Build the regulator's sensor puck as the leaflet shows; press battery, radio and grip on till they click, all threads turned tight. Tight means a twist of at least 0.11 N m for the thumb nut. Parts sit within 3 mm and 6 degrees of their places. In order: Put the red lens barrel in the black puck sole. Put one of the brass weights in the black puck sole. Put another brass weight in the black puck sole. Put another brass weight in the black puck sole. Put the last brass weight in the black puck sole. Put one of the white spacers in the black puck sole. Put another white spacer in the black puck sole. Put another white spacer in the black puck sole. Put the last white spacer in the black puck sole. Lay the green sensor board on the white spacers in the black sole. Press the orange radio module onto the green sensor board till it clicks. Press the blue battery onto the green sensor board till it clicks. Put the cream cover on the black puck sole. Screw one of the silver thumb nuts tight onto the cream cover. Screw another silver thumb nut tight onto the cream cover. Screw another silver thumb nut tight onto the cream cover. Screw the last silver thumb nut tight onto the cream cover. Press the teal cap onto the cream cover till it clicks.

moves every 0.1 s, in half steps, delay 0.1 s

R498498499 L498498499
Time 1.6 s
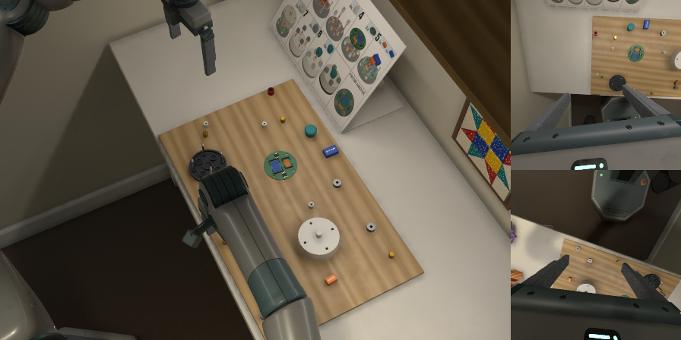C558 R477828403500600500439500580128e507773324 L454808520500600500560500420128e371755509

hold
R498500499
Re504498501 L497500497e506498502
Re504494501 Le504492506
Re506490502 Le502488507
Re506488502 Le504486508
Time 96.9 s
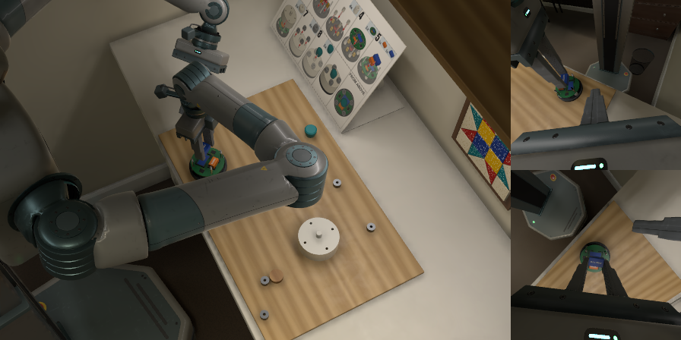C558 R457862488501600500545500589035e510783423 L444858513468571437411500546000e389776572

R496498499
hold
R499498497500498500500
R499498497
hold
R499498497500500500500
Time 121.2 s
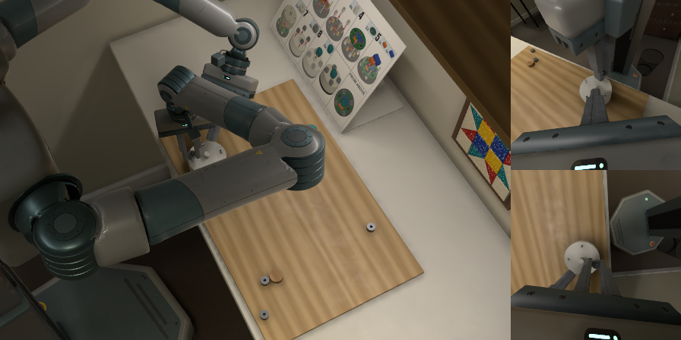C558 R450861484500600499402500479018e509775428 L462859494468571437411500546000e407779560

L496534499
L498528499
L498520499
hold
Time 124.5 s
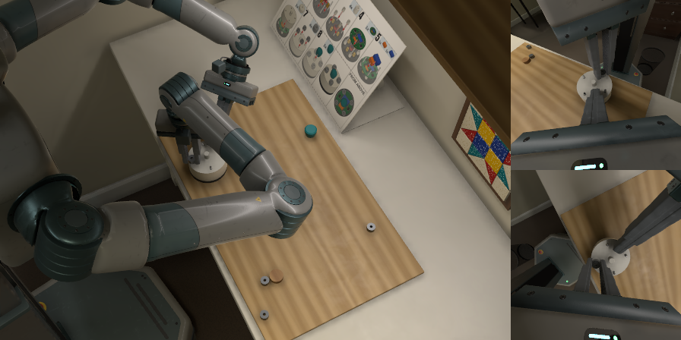C558 R449866485500600500598500480018e502809420 L461865494467570437411500546000e408784558

R501500498500644500500
R501500498500644500500
R499500497501644498500
R499500497501644498500
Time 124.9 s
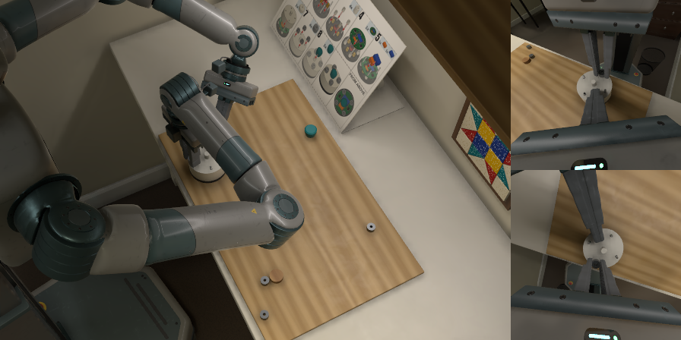C558 R450866485500600500553500415018e498817418 L461865494468570437411500546000e408784558

R499500497498644499500
R499500497500638500500
R499500497500600500500
hold
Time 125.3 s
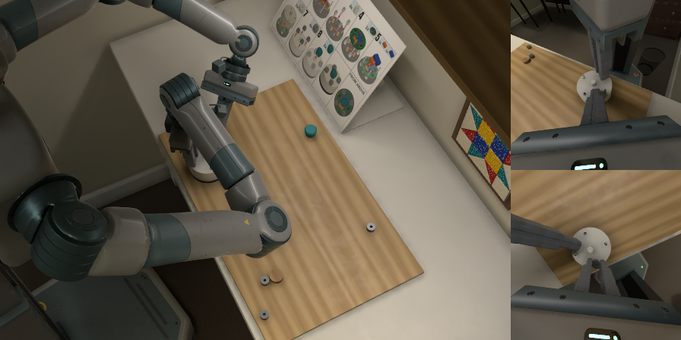C558 R450866485500600501475501403018e492827417 L461865494468570437411500546000e408784558

hold
hold
hold
hold
R499500497500500500510
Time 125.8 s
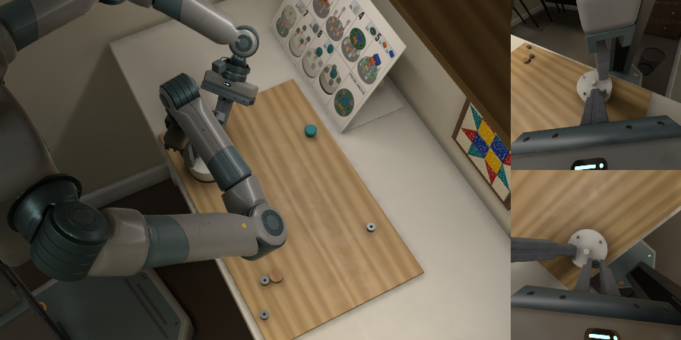C558 R450866485500600501461501408018e489830417 L461865494468570437411500546000e408784558

R499500497500500500507
hold
hold
R500498500500476500500e530460505
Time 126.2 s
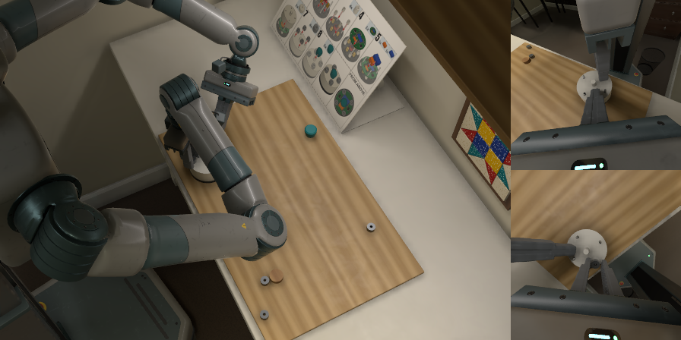C558 R450866484500600500461501408025e489830416 L461865494468570437411500546000e408784558

R499498502500434500500e569398511
R499498502500392500500e595342521
R501498498499368502500e582346520
R501498496499360502500
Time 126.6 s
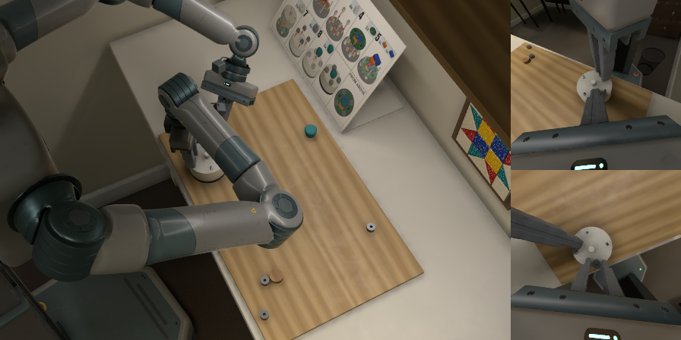C558 R449866485501600500498500400025e497818418 L461865494467570437411500546000e408784558

R500498496499358502500
R499498497499358502500
R498498499499358502500
R500498500499358502500e515448510
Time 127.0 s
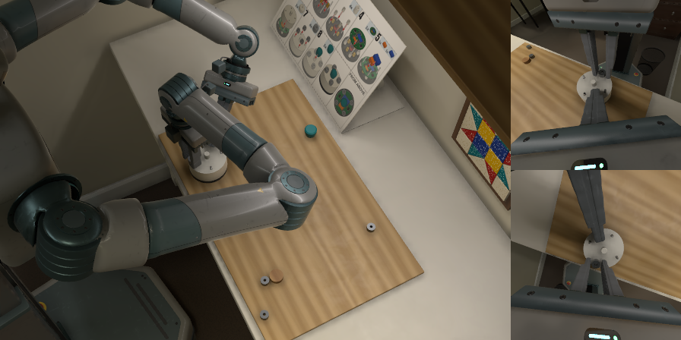C558 R450866484501600500571500429025e505802421 L461865494467570437411500546000e408784558

R500498500499358502500
R500498500500358500500
R500498500502358501500
R498498499502358501500
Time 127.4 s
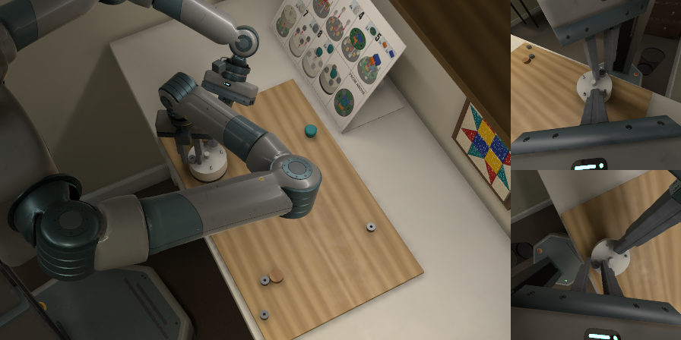C558 R450866485501600500600499502025e507794423 L461865494467570437411500546000e408784558

R498498499499358502500
R498498499499358502500
R500498500500358500500e503456514
R500500500500358500500
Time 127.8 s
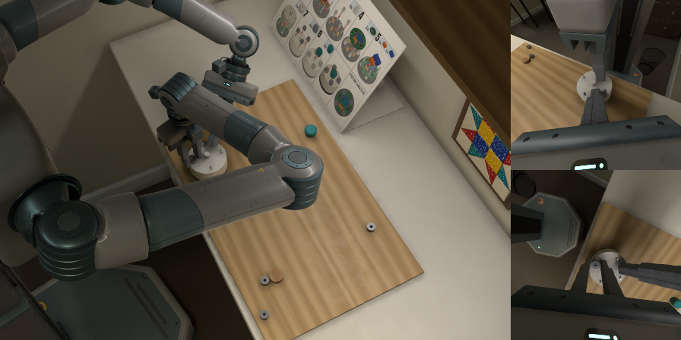C558 R450866485500600500567500574025e508788425 L461865494468570437411500546000e408784558

R498498499500358500500
R498500499500358500500
R498498499500358500500
R498498499500358500500
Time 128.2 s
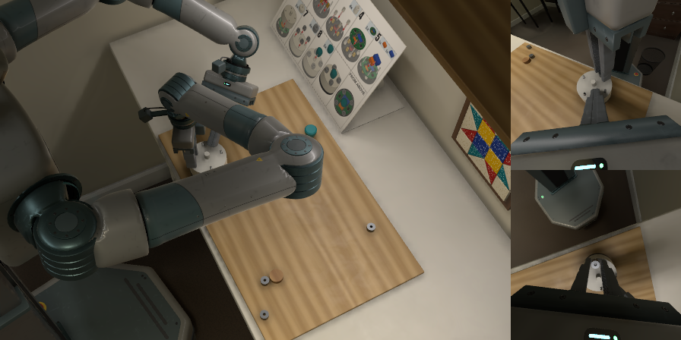C558 R450866485500600501493499600025e508781427 L461865494468570437411500546000e408784558

R499498497498358499500
R499498497498358499500e500462513
R501498498498358499500
R500498500499358502500
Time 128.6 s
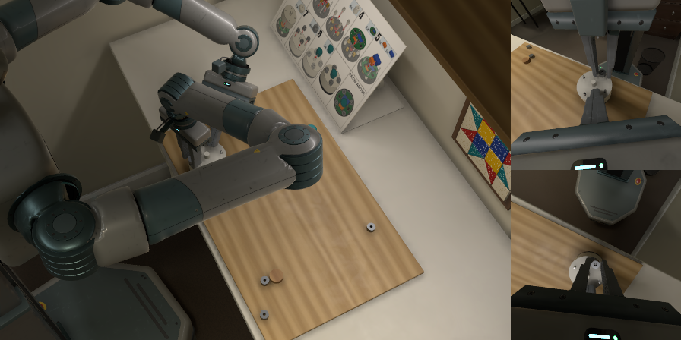C558 R450866485500600500423500564025e508775429 L461865494468570437411500546000e408784558

R498498499499358502500
R498500499500358500500e495470513
R498500499500358500500
R498498499500382500500
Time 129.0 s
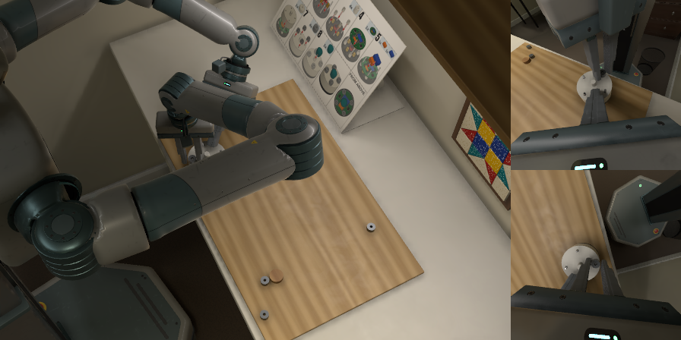C558 R449866485500600500401500489025e508770430 L461865494467570437411500546000e408784558

R499498497500424500500
R501498498
hold
hold
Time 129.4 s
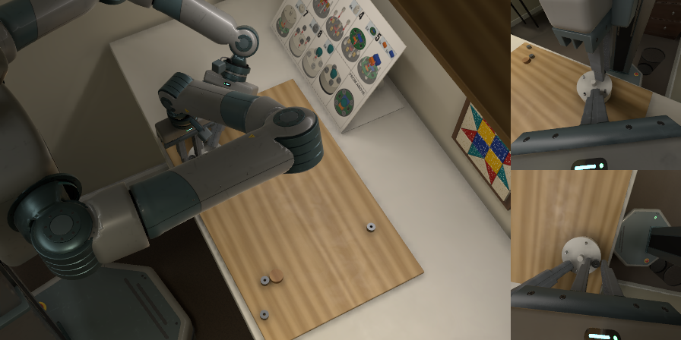C558 R449866485500600500414500449025e507766432 L461865494468570437411500546000e408784558

hold
R498498499500500500488
hold
hold
hold
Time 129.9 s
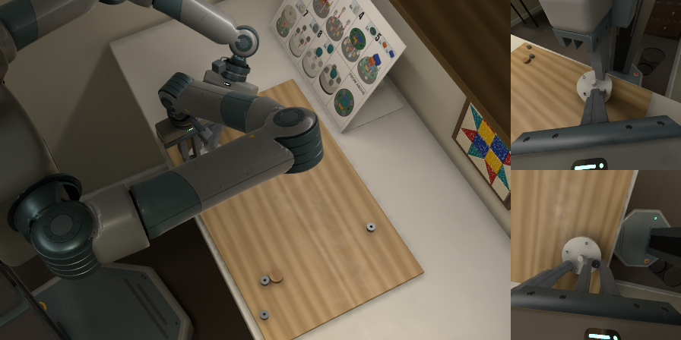C558 R450866485500600500414500448018e507766432 L461865494468570437411500546000e408784558

R498500499500508500500
R498500499500544500500
R498500499500588500500
R498498499500622500500e504526491
R498498499500638500500
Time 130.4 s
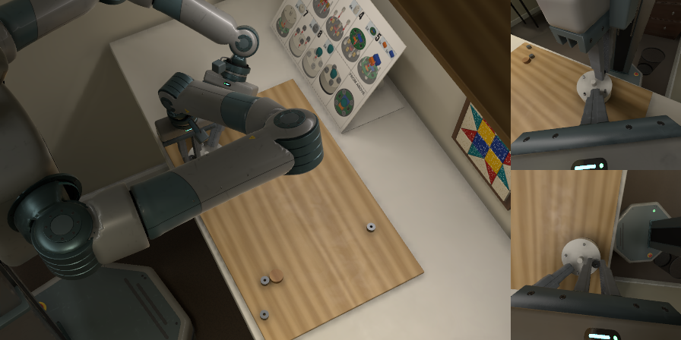C558 R450866485500600500406500466018e507768431 L461865494468570437411500546000e408784558

R498498499500642500500
R498498499500644500500
R498498499500642500500
R498498499500642500500
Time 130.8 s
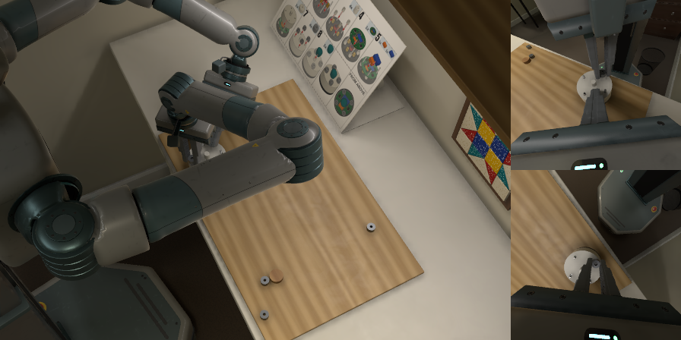C558 R450866485500600500409500542018e508773430 L461865494467570437411500546000e408784558

R498498499500642500500e503530486
R498498499500642500500
R498498499500642500500
R498498499501644498500
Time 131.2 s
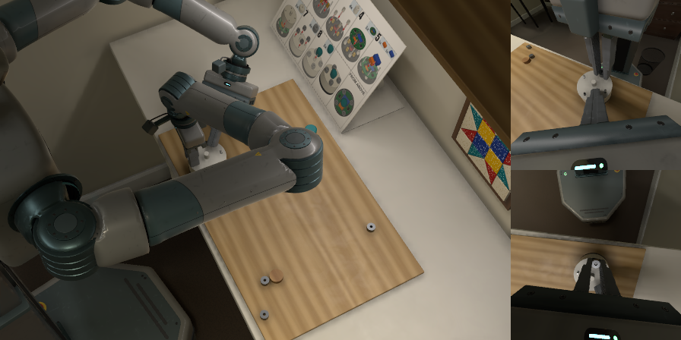C558 R450866485500600500468500595018e508778428 L461865494467570437411500546000e408784558

R499500497501644498500
R499498497503642499500
R499498497503642499500
R500498500500642500500e497540486
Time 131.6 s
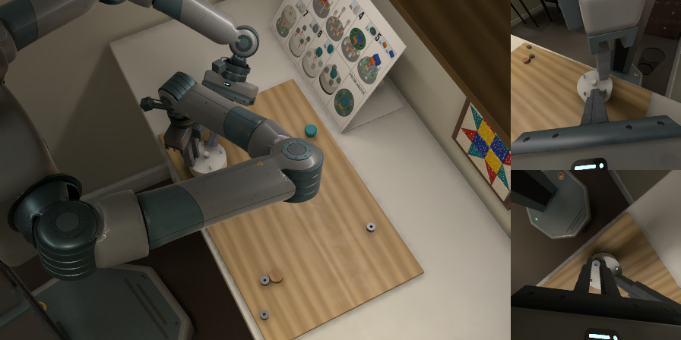C558 R450866485500600500547500589018e508784426 L461865494468570437411500546000e408784558

R500498500500642500500
R500498500500642500500
R501500498501642498500
R501500498501644498500e494538487
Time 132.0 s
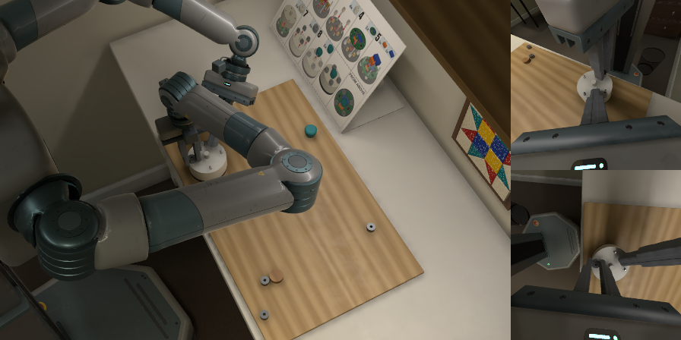C558 R449866485500600499596500528018e507791424 L462865494468570437411500546000e408784558

R501500498501644498500
R501498498501642498500
R501498498501642498500
R501498498501642498500
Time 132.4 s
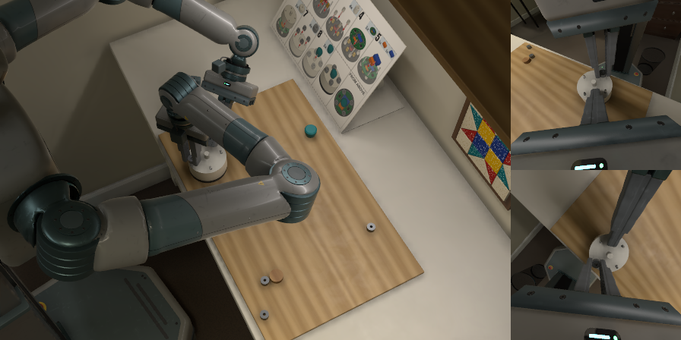C558 R449866485500600500586500450018e506798422 L462865494468570437411501546000e408784558

R501500498501642498500
R500500500501642498500
R500500500500642500500
R500498500500636500500e482544491
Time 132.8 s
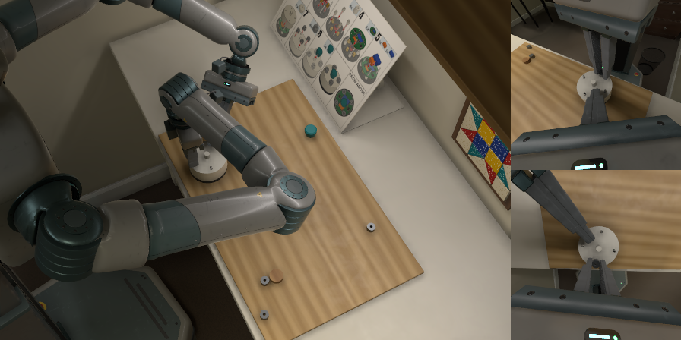C558 R449866484500600500524500403018e503806420 L462865494468570437411501546000e408784558

R501498498500598500500
R501498498500554500500
hold
hold
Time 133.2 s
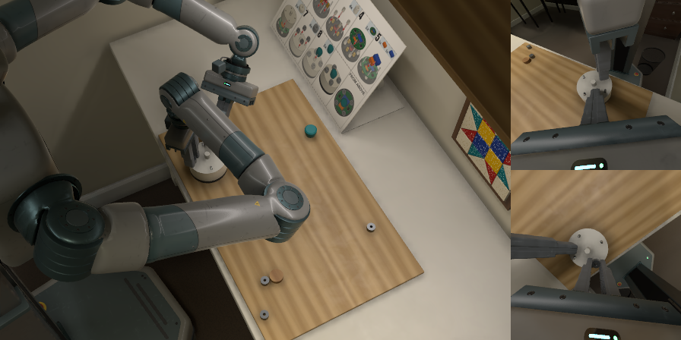C558 R450866485500600500463500407018e501812419 L462865494468570437411501546000e408784558

hold
hold
R498500499501500498510
R498498499500500500507
hold
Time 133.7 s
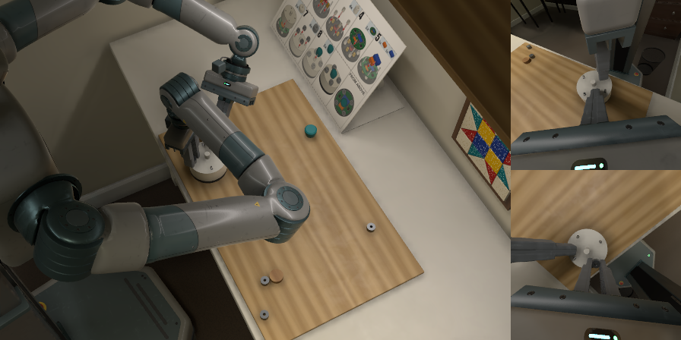C558 R450866485500600500461500408020e501812419 L462865494468570437411501546000e408784558

R498498499500500500500
R499500497500476500500
R499500497500434500500
R500498500500392500500
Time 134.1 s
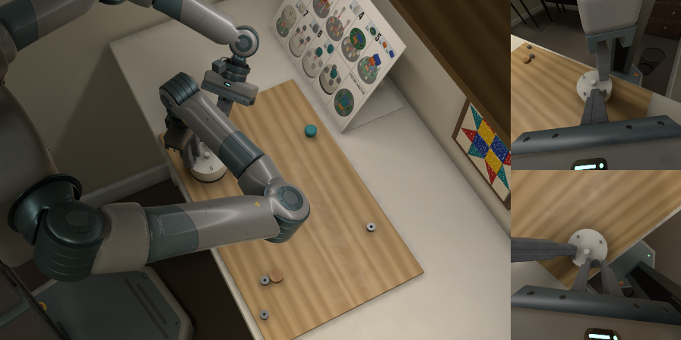C558 R450866485500600500463500407025e501812419 L462865494468570437411501546000e408784558

R500498500500368500500
R500498500500360500500
R500498500500358500500e521448508
R498498499499358502500
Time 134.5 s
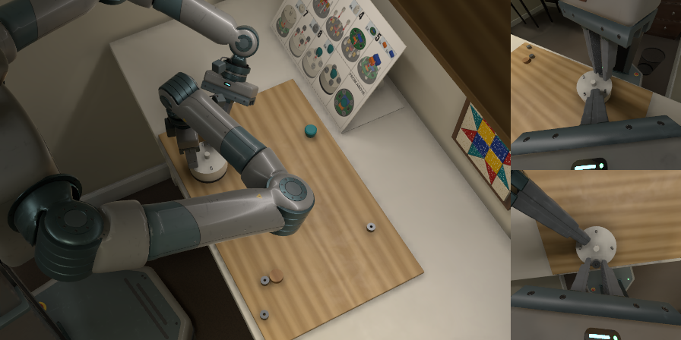C558 R450866485501600500528500404025e503806420 L462865494468570437411501546000e408784558

R498498499499358502500
R498500499499358502500
R500498500501358503500
R498498499499358502500e512454509
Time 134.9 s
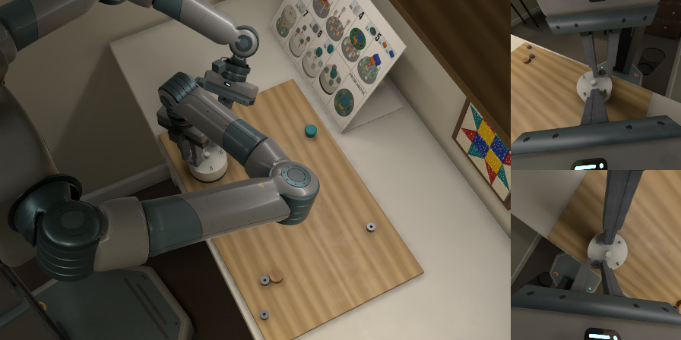C558 R450866485500600500589499454025e506798422 L462865494468570437411501546000e408784558

R500498500500358500500
R500498500500358500500
R499500497500358500500
R498498499499358502500
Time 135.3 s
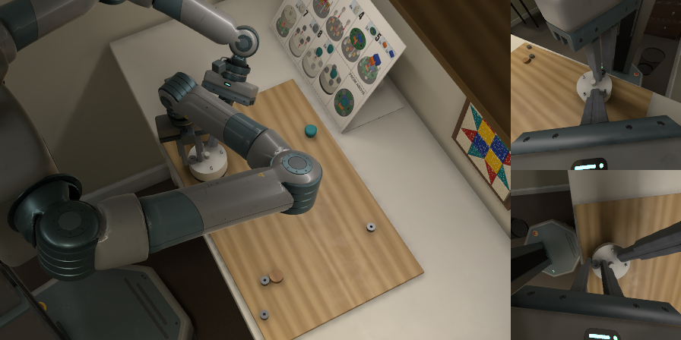C558 R450866485501600500595499532025e507790424 L462865494468570437411501546000e408784558

R498498499499358502500e504460512
R498498499499358502500
R498498499500358500500
R498498499500358500500
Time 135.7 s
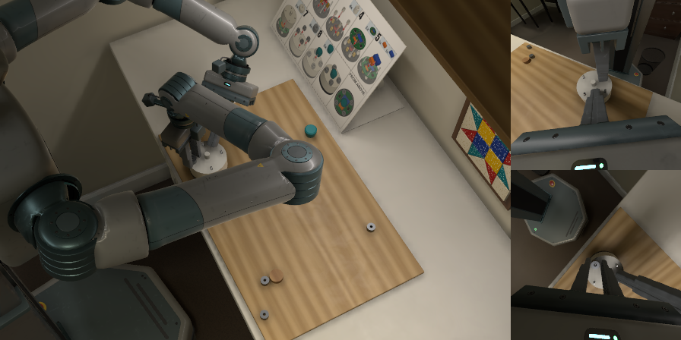C558 R450866485500600500543500590025e508784426 L462865494468570437411501546000e408784558

R500498500500358500500e502458511
R500498500499358502500
R501498498500358500500
R499500497500358500500
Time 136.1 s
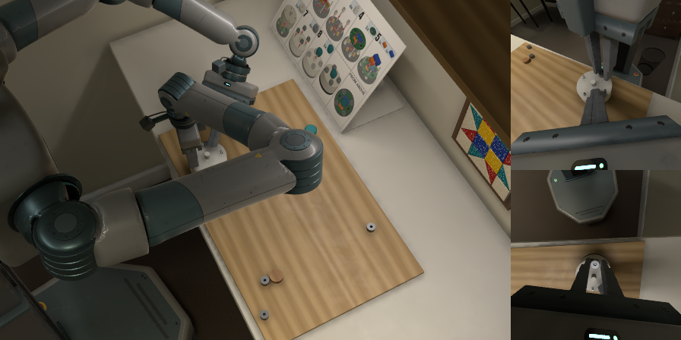C558 R450866485500600500464500593025e508777428 L462865494468570437411501546000e408784558

R498500499500358500500
R498500499498358499500
R498498499500356500500e494466515
R499498497500356500500
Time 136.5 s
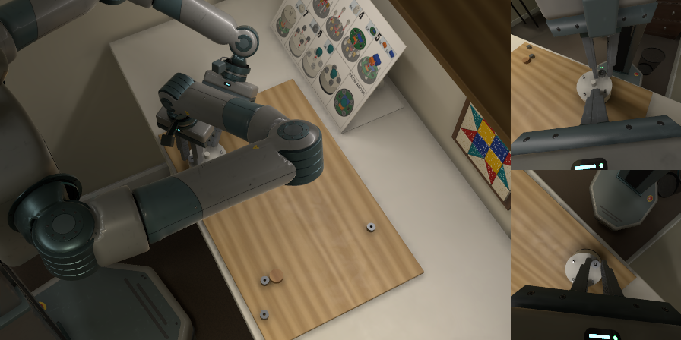C558 R450866485500600500408500539025e508772430 L462865494468570437411501546000e408784558

R499498497500358500500
R499498497500382500500
R498498499500426500500
R500498500500466500500
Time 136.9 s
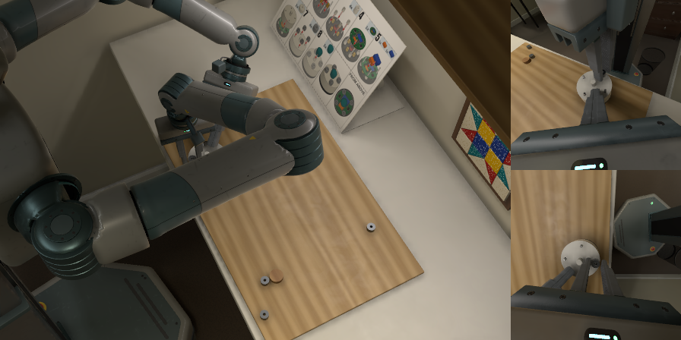C558 R449866484500600500408500462025e507767432 L462865494468570437411501546000e408784558

hold
hold
hold
R498500499500500500488
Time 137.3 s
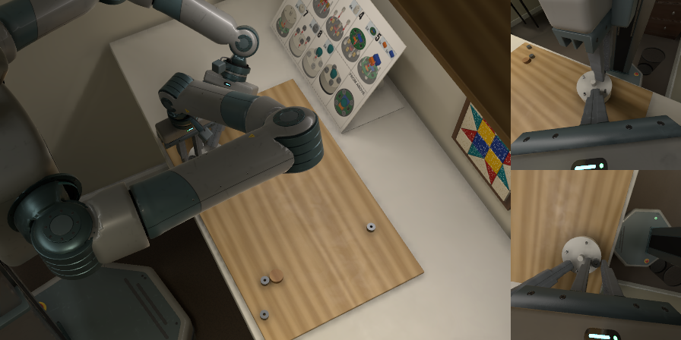C558 R450866485500600500414500448025e507766432 L462865494468570437411501546000e408784558

hold
hold
hold
R499500497500508500500
R499500497500544500500
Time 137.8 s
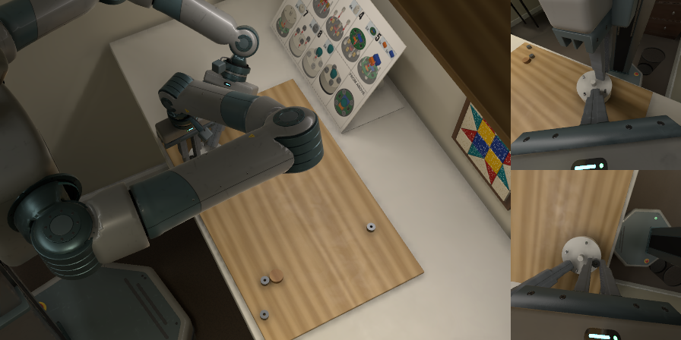C558 R450866485500600500414500448018e507766432 L462865494468570437411501546000e408784558

R499500497500588500500
R499500497500622500500e504526491
R498500499500638500500
R498500499500642500500
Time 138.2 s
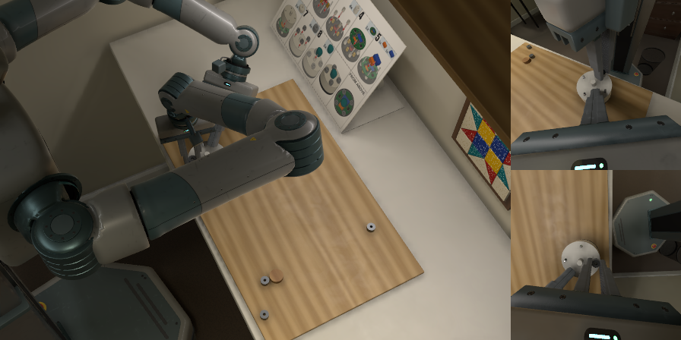C558 R450866485500600500401500483018e507769431 L462865494468570437411501546000e408784558

R496498499500642500500
R496498499500642500500
R496498499500642500500
R496500499502644501500e500534489
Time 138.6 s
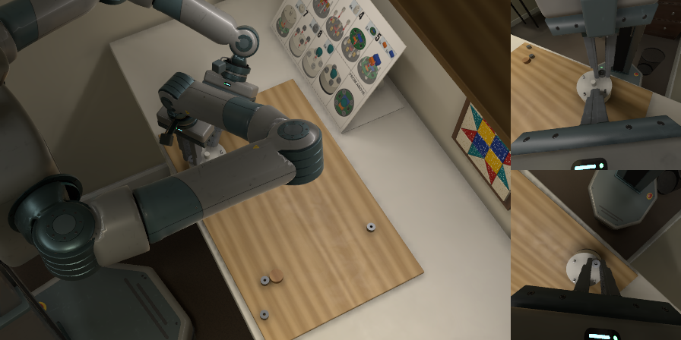C558 R450866485501600500420501559018e508774429 L462865494467570437411500546000e408784558

R496500499502644501500
R496498500502644501500
R496498500502642501500
R496498500502642501500
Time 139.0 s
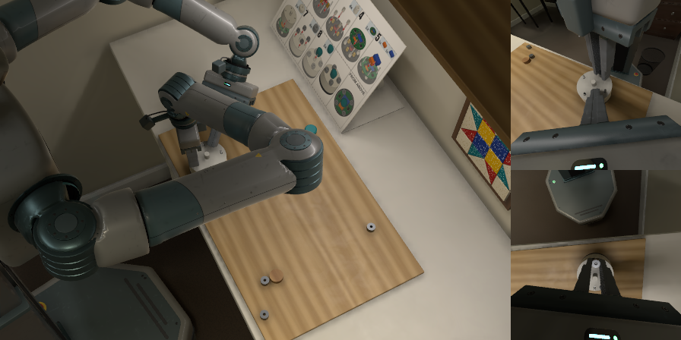C558 R450866484501600500488500599018e508779427 L462865494467570437411500546000e408784558

R496498500502642501500
R497498501502642501500e499536485
R497498501502642501500
R497498501502644501500
